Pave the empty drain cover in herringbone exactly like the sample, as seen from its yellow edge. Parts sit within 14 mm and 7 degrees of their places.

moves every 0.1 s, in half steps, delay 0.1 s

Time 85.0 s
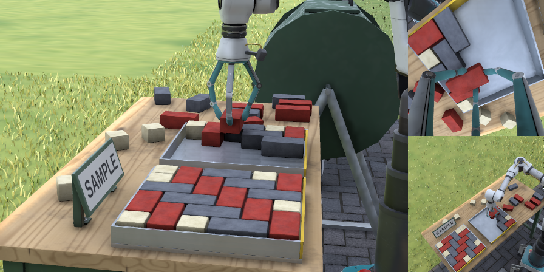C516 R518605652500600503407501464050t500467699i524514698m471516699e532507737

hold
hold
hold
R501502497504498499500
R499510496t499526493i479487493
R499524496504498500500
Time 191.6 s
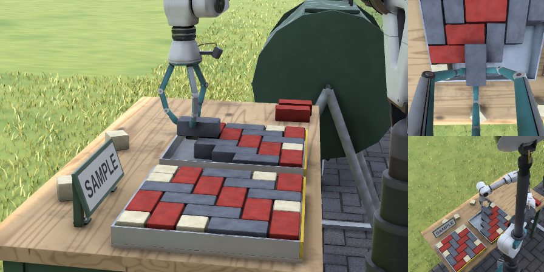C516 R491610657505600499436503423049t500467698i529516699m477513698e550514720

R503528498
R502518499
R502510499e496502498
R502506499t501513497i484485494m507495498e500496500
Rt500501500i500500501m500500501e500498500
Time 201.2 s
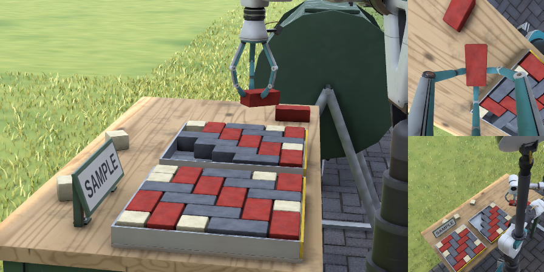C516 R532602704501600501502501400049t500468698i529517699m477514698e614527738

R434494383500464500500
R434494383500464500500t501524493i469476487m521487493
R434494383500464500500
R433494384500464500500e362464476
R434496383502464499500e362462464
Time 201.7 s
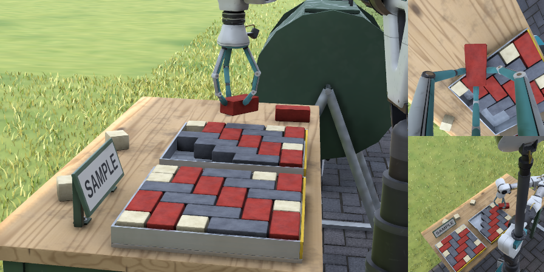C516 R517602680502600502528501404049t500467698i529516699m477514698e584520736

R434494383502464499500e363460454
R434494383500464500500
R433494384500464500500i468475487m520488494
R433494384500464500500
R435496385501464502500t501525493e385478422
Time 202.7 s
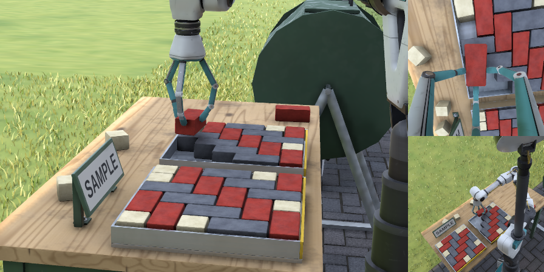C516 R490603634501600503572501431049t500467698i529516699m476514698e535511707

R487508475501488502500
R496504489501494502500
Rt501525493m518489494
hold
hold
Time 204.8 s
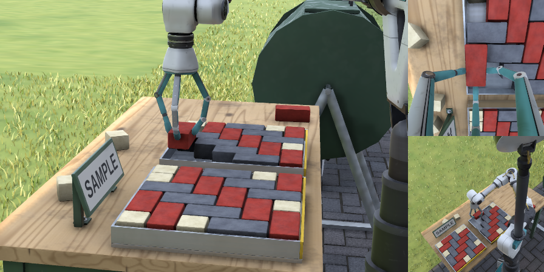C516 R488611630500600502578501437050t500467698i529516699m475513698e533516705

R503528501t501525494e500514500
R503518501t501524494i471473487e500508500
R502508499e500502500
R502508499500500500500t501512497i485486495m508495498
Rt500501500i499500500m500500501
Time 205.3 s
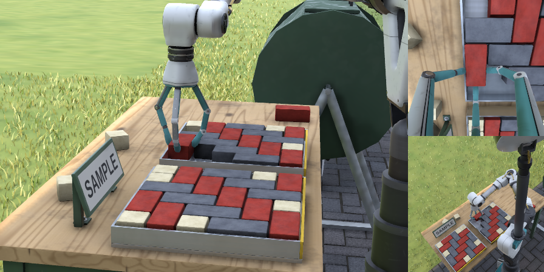C516 R488617630500600502578501437050t500467698i529516699m476513698e532518704

R501502497t500499500i501500500m499500500
R501500495t500498501i501500500m499500500
R500498493t500497500m498501499
Rt500496501i501500500m497501500
Rt500492501i505502500m491505501
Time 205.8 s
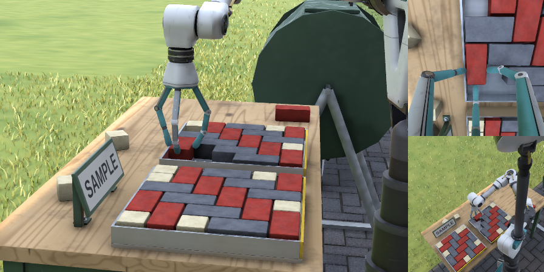C516 R488617630500600502578501437055t500465698i532518699m473515698e532518704

Rt500491501i505503500m492505501
Rt500492501i504502500
Rt500500501i501501500m498502500
R502494499t500503500
R502490499i499500500m499501500
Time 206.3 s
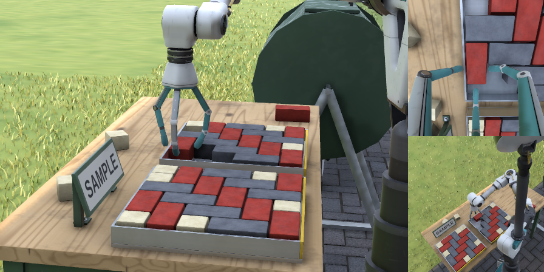C516 R487617630500600502578501437071t500457700i536521699m465520699e532518704

R493480504500504500500
R479468515500512500500
R457460533500520500500t500502500i498499500m502499500
R433458552498524501500t500507499i491495499m509495499
R416464567498526501500t500502500i497498500m503498500
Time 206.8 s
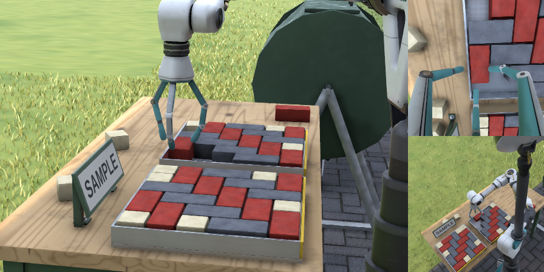C516 R483612633501600502573501431067t500460699i535520699m465520699e533516705

R405472576498528501500t500499500i501500500m498501500e505490504
R400482579500528500500m496503501
R400490579501530502500
R404496577501528502500
R409500574501528502500
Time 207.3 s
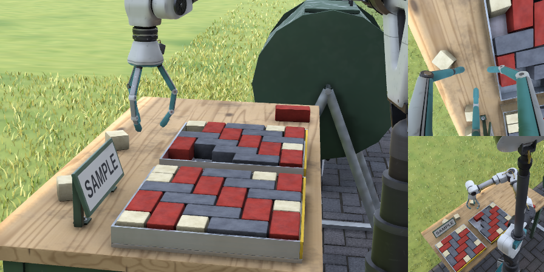C516 R462608649501600501557500418065t500461699i534519699m466520700e532515704

R419504563499526503500
R435512551499526503500
R453516535499520503500
R473516521501514502500e488506484
R487512510e491506489
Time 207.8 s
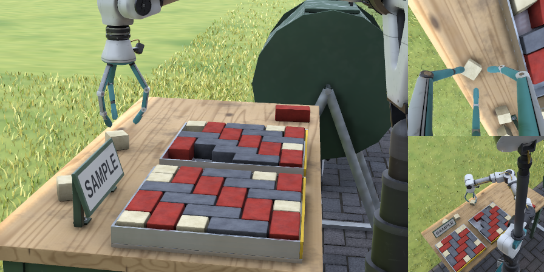C516 R447610661500600500541499409065t500461699i534519699m466520700e528518700

R497506502e493504492
Re499506498
hold
R503498498
hold
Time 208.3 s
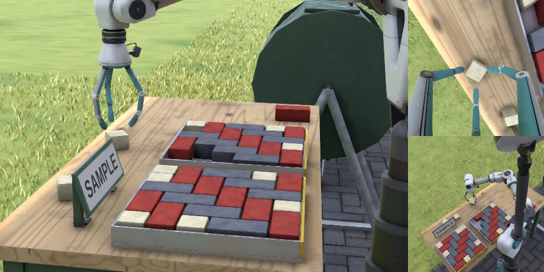C516 R446612662500600500540500408065t500461699i534519699m466520700e528518699

hold
R503506498500502500500
R506516499
R506528499
R506534499
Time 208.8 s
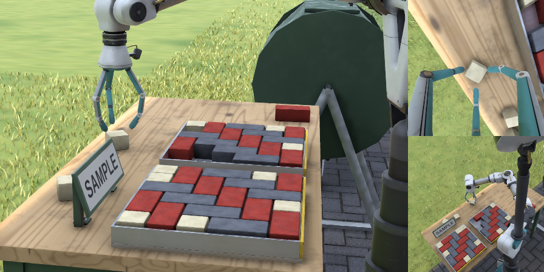C516 R446615662500600500539500408065t500461699i534519699m466520700e528519699

R503532498
R503526498t500502500i498499500m502498500
R503516498t500508500i493496500m507495500
Rt500512500i490494500m510494500
Rt500502500i497499500m504498499
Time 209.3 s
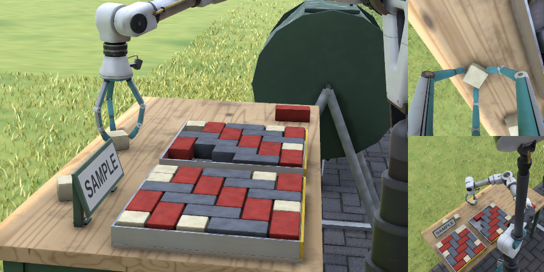C516 R446620662500600500539500408055t500468699i530517699m470517700e528522699

Rt500507498i487494497m514493496
Rt500517494i475487492m526486491
Rt500524492i467482488m534482488
hold
Rt500518496i467484489m534484489
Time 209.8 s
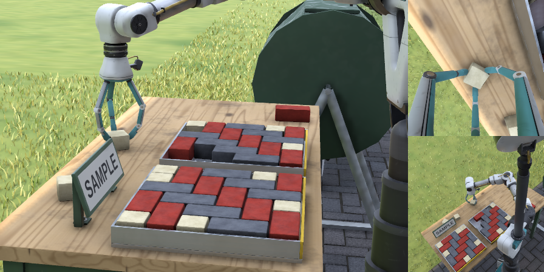C516 R446620662500600500539500408047t500474696i529513698m471514699e528522699

Ri466486489m534485489
R501496497m534486488
R501494497i466487489
R501492497
R503488498i465488488m535487488
R506482499501502502500
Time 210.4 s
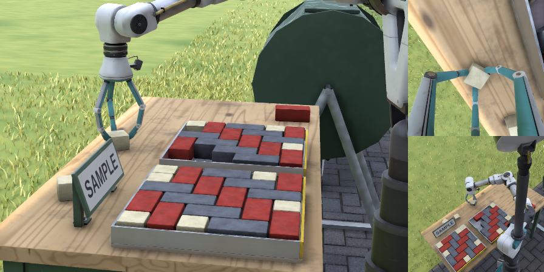C516 R446620662500600500539500408047t500474697i529514698m471514699e528522699

R522474501501510502500
R540466504500518500500e526480531
R568452508500526500500t500515496i464488488m536487488e542472550
R592444512500530500500e561466566
R610436516500532500500
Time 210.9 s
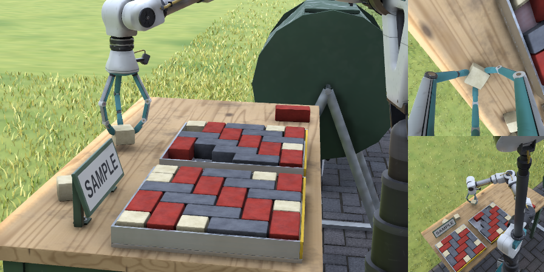C516 R453614663500600500529500404047t500474697i528514698m471514699e534517707

R617436516500532500500t500514496i463489488m536488488
R619442515499532498500
R619454515499532498500i464489488m536489488
R613468513499534498500
R606482513499532498500e577502550
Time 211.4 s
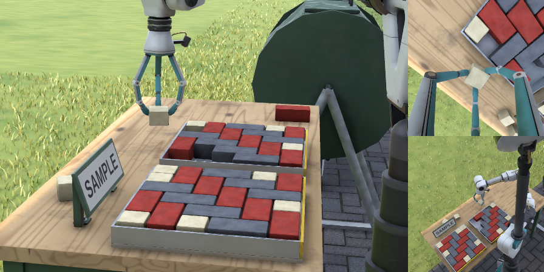C516 R478603667499600500505500400047t500475697i528515699m471515699e553514722

R588494510501530497500t500512497i464489488m536490488
R570504507501526497500
R546510503501520497500
R526510501
R512506500500506500500t500511497i464490488m537490488
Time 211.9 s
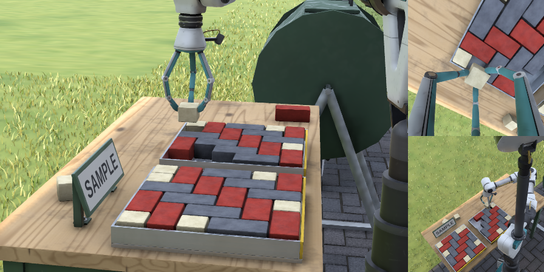C516 R493603669500600500486500401047t500475697i528515699m471515699e563516728

R506502499500502500500t500511498
R503500498i464491488
Rt500510498
R501496497i463491488
Rm537490488
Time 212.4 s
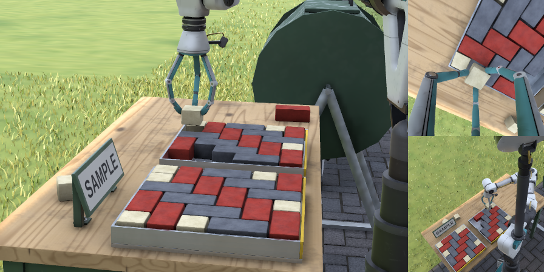C516 R494604670500600500484500401047t500475697i528516698m471516699e563516728

Ri463491488
Rt500509498m537491488
R503496501498500501500
R503500505497500502500m538491488
R502504508495500503500t500508498i463492488
R502512508494500501500
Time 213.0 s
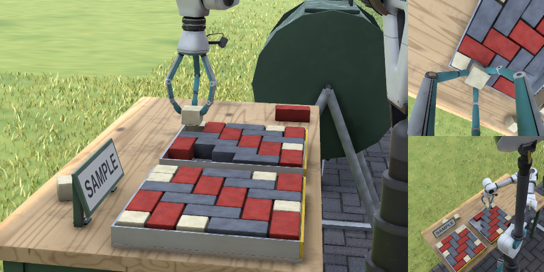C516 R494605670499600499484499401047t500475697i528516699m471516699e565516729

R503522505i462492488
R503532501497500502500m538492488
R503536501t500507499
R502532499
R503524498
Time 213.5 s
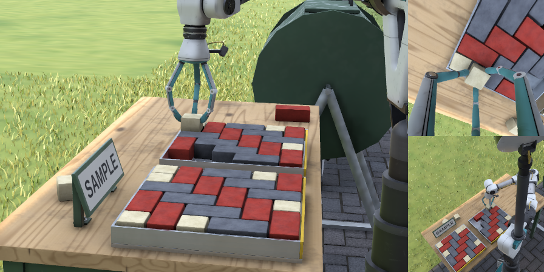C516 R494612671498600496484496401047t500475698i528516699m471516699e566519730

R501516497t500505499i471494492m529493492
R502510496t500502499i490498498m510498498
R502504499t500499500i501500500m500501500
R503498501t500499500i501501500m499501500
R503494505t500498500i501501500m499501500
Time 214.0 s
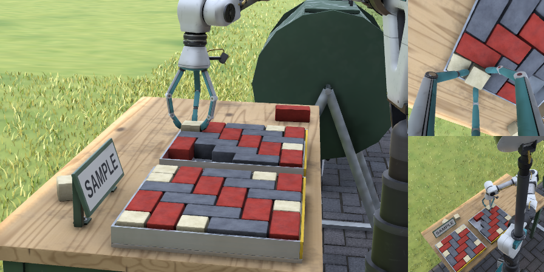C516 R494614671498600496484496401051t500474698i530516699m470517699e565520729

Rt500495500i502502500m498501500
Rt500487501i507504500m493504500
Ri506504500m495504500
Rt500492501i503502500m497502500
Ri500501501
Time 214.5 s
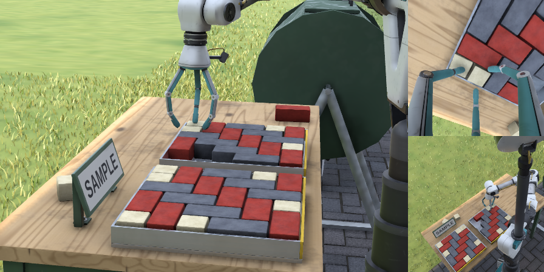C516 R494614672498600496484496401069t500460699i536521699m464520699e566520730

R503496498i500500501
R507490503
R516484511502504499500t500499500
R535472530502508499500
R555466553502514499500t500501501i498499500m501499501
R577466573500516500500t500505500i494496499m506497500
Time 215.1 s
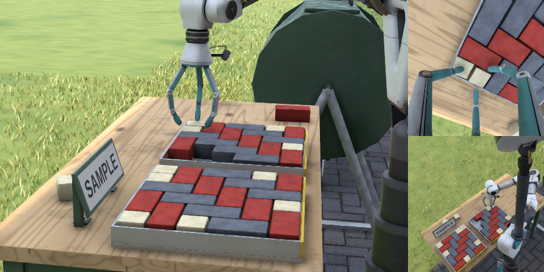C516 R497611675499600497482497402070t500459699i536521700m464520699e573520732

R590474588502518499500t500502500i499499500m501500500
R596484594502518499500
R597492595502518499500m498501500
R597496595502518499500t500499500
R600496596502516499500e642530499
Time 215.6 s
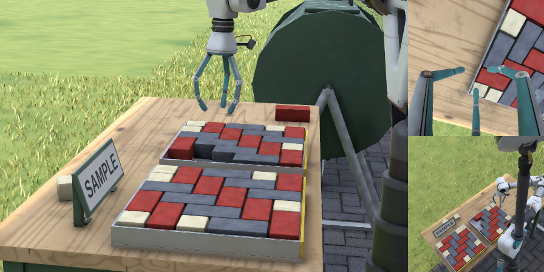C516 R516607694498600497469497405065t500461699i534519700m466520699e602524738

R600498596503516498500e641536490
R599498594503518498500
R599498594502518499500
R597498595501518497500
R597498595502518499500e614516464
